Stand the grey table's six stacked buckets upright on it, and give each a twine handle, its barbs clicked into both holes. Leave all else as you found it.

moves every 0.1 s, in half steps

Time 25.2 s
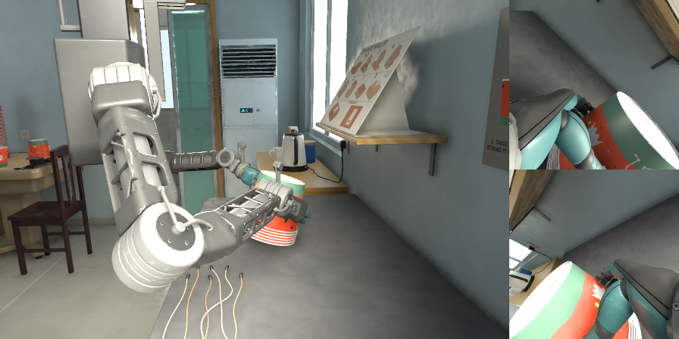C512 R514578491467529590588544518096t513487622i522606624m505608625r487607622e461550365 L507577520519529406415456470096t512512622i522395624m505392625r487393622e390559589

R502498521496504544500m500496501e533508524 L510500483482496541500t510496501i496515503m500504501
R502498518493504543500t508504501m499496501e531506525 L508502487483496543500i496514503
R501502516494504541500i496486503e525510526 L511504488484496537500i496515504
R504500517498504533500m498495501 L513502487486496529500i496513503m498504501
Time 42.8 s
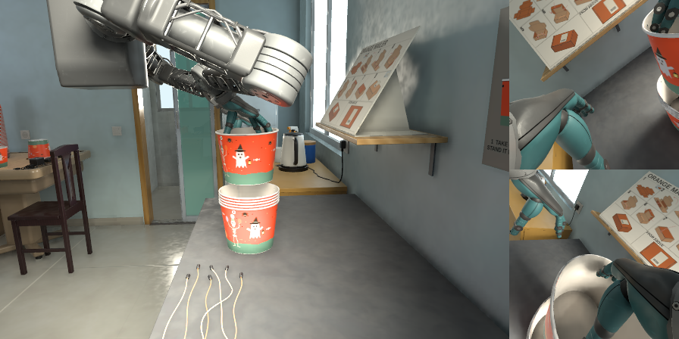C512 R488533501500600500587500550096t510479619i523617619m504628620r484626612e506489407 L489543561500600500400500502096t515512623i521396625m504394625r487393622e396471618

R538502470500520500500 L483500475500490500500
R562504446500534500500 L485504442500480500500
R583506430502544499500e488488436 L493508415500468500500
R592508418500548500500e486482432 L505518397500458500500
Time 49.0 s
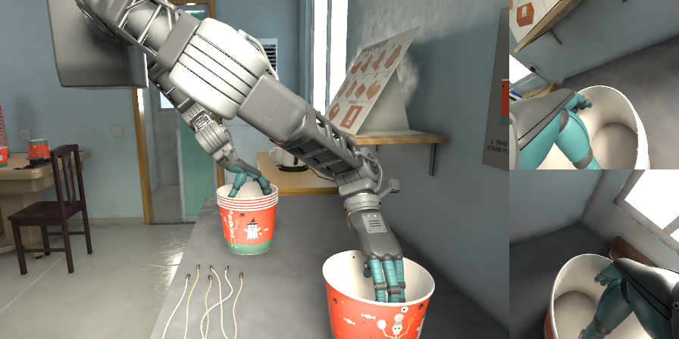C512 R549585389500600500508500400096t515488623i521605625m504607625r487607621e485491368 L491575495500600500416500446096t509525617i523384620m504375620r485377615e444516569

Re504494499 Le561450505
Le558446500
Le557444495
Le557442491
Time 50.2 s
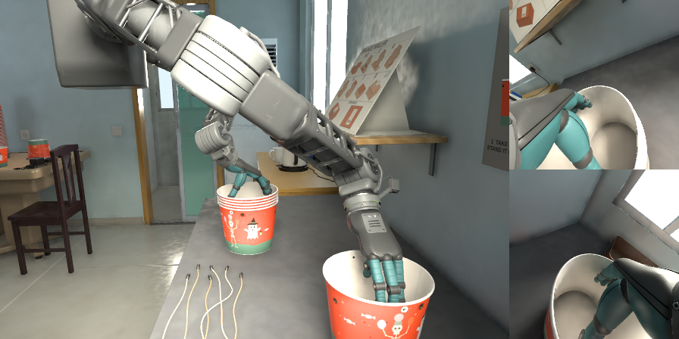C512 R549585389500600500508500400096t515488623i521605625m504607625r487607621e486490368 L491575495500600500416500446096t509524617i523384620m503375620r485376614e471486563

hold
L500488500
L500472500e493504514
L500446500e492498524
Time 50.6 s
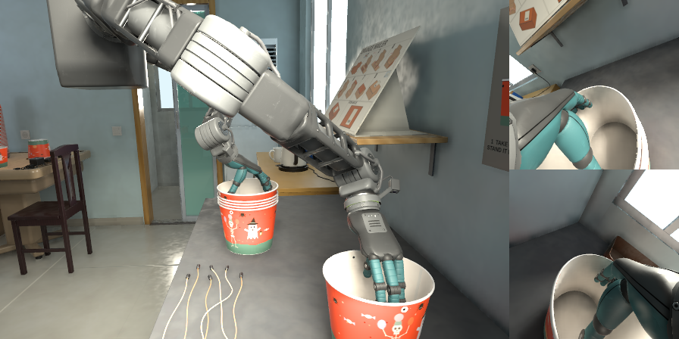C512 R549585389500600500508500400096t515488623i521605625m504607625r487607621e486490368 L491571495500600500416500446096t509524617i523384620m503375619r485376614e470486564

L498420501e500478524
L502400499e509458520
L503390501e514446517
L500390500e516436513
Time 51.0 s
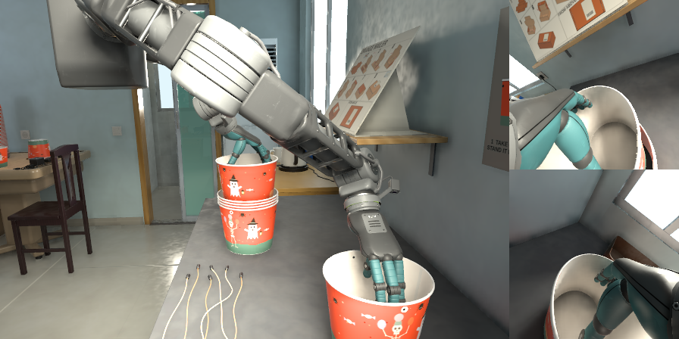C512 R549585389500600500508500400096t515488623i521605625m504607625r487607621e486490368 L491552495500600500416500446096t509524617i523384620m503375619r485376614e472479569

L500396500e512442511
L500420500e507456507
L500448500e507464503
L500474500e506472498
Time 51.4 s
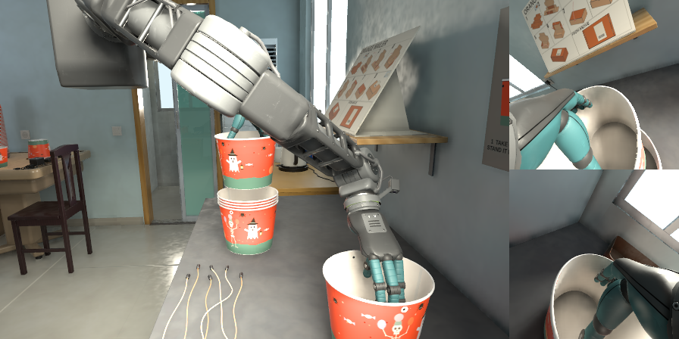C512 R549585389500600500508500400096t515488623i521605625m504607625r487607621e486490368 L491534496500600500416500446096t509524617i523384620m503375619r485376614e474468571

hold
hold
L501500497
hold
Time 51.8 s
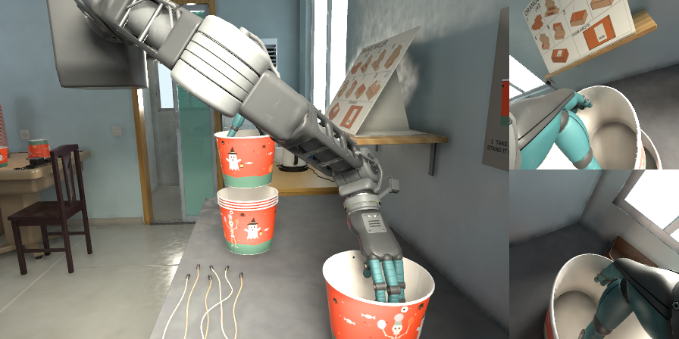C512 R549585389500600500508500400096t515488623i521605625m504607625r487607621e486490368 L491533495500600500416500446096t509524617i523384620m503375619r485376614e474466570

L500500500e493524504
Le486546512
Le484550508
Le483548507
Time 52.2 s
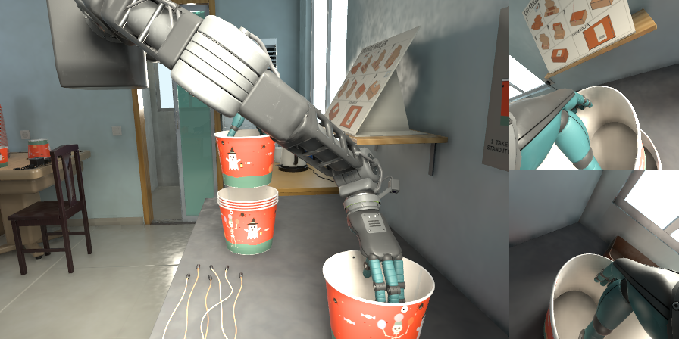C512 R549585389500600500508500400096t515488623i521605625m504607625r487607621e486490368 L491533495500600500416500446096t509524617i523384620m503375619r485376614e472474572

hold
hold
hold
R494480499 L505500521500510500500e495476528
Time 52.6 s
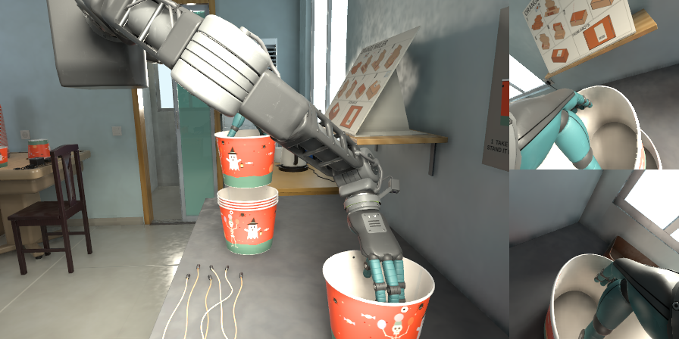C512 R549584389500600500508500400096t515488623i521605625m504607625r487607621e486490368 L491533496500600500415500447096t509524617i523384620m503375620r485376614e471477572

R487458502 L510502547500520500500e484448559
R476440514500498500500 L519502579500534500500e456440595
R467432530500494500500 L522504601500546500500e417452627
R457452558500486500500 L524506614500550500500
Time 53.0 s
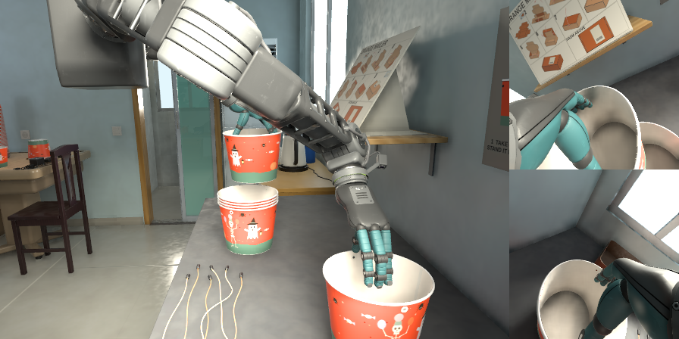C512 R544571394501600500511500401096t515488623i521605625m504607625r487607621e483484362 L495534514500600500404500472096t509524617i523384620m503375619r485376614e461467592

R451478584500482500500 L525506616500552500500
R446496602500478500500 L529510614500552500500
R445500607500476500500 L536520606500552500500
R446502606499476503500 L549540590500552500500e426482538
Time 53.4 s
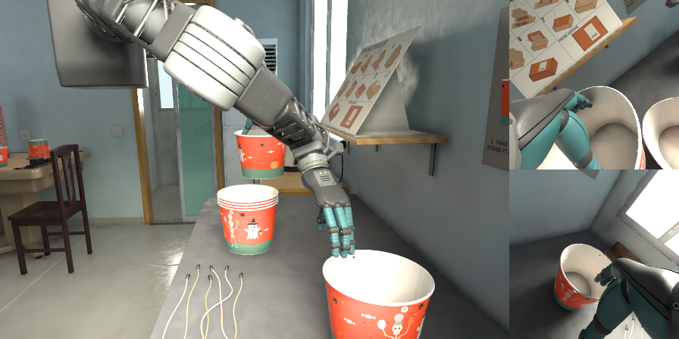C512 R532570416501600500528500404096t515488623i521605625m504607625r487607621e484488365 L502538537499600501401499511096t509524617i523384620m503375619r485376614e434459612

R446502606499476503500e523532545 L560558575498552501500e473484514
R448500608500476500500e525532551 L566568566497552499500e512484497
R450500604500478500500e523534555 L568570561499550498500
R461500577500484500500 L552552545499538498500
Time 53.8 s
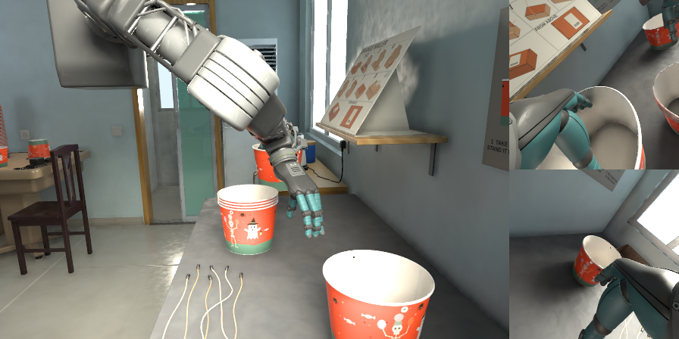C512 R521570438500600500544499410096t515488623i521605625m504607625r487607621e489495376 L516553551499600500412499547096t509524617i523384620m503374619r485376614e435455612

R476500550500490500500 L536532529499524498500
R482502534501492502500e503512515 L525526519500518500500e539480476
R482502534501492502500e506512523 L525524522502518499500e529498483
R483500536500492500500 L526524524502518499500
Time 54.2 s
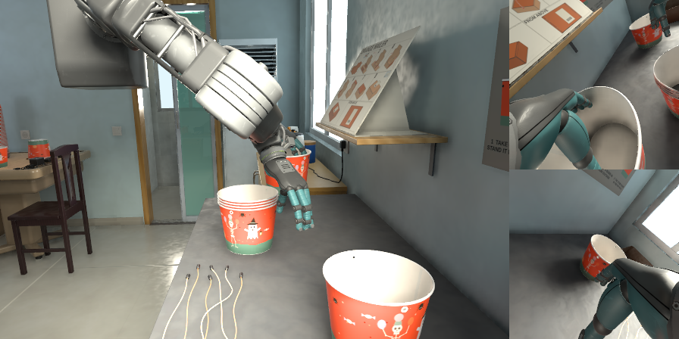C512 R516570446500600500550500413096t515488623i521605625m504607625r487607621e491499382 L522558556500600500420500560096t509524617i523384620m503374619r485376614e444451607

R483500538500492500500 L526526524502518499500
R476500543500488500500 L531534528500522500500e483590504
R473498550500484500500 L536542536500528500500e488600493
R474496554500482500500 L538546542500532500500e509586477
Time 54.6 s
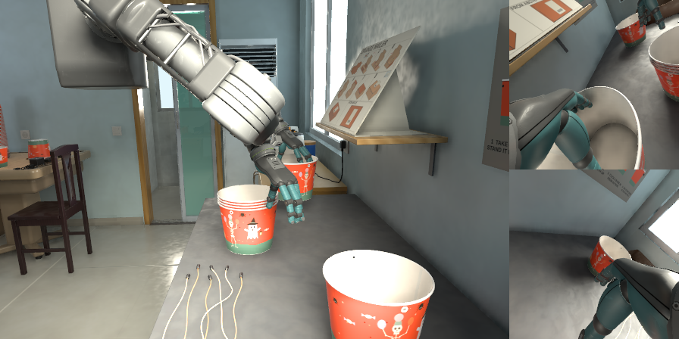C512 R511570456500600500558499419096t515488623i521605625m504607625r487607621e492502388 L529566563499600500432499573096t509524617i523384620m503374619r485376614e442468607

R478494549500478500500 L543544539502534499500
R480490538500472500500 L543546539501534497500
R484486530500470500500 L542550537501532497500
R484482533500464500500e516484509 L533552531502526499500
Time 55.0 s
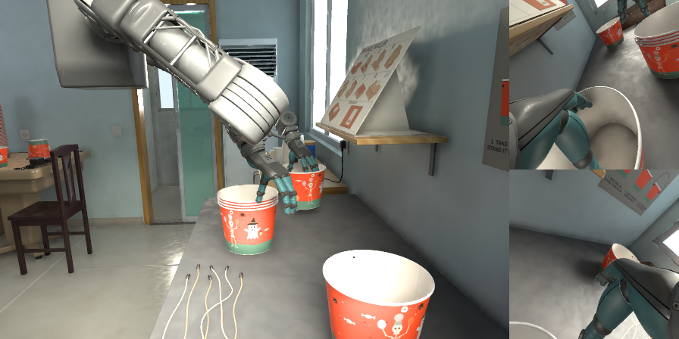C512 R507567465500600499574499433096t515488623i521605625m504607625r487607621e494503393 L538576570500600499452500588096t509524617i523384620m503374619r485376614e450483596

R481478537500456500500e519478507 L525548522502520499500
R481478537500452500500 L512536514502512499500
R481478537500452500500 L504524507
R481478540500452500500 L501512504
